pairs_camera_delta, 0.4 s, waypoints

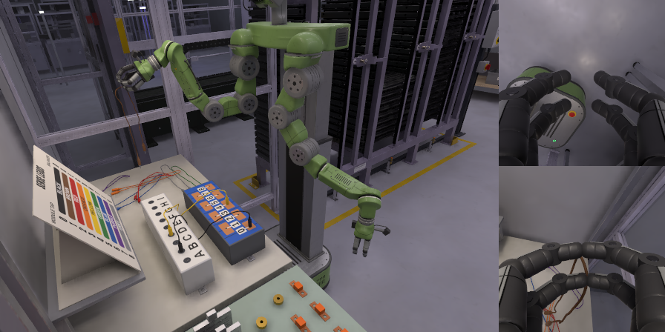R -527 -331 1199, -83 56 -6, -51 -69 52, 0, tips 18 -5 131, 18 6 131, -18 12 130, -18 -1 131. L 461 344 1211, 6 87 48, -48 45 -75, 24, tips 18 20 146, 18 -20 147, -18 -20 147, -18 20 147. Base. Camera 1586, -6 -87 -49

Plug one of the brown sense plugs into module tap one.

R: position x=+0 y=+0 z=+0 thumb thumb_x=+0 thumb_y=+5 thumb_z=-3 index index_x=+0 index_y=-9 index_z=-5 middle middle_x=+0 middle_y=-9 middle_z=-4 ring ring_x=+0 ring_y=+9 ring_z=-6 | L: position x=+1 y=+0 z=+0 rotation rx=+0.1 ry=+0.1 rz=+0.0 grip=-1 index index_x=+0 index_y=+0 index_z=+0 middle middle_x=+0 middle_y=+0 middle_z=+0 ring ring_x=+0 ring_y=+0 ring_z=+0 | base forward=+0 left=+0 turn_left=-0.1
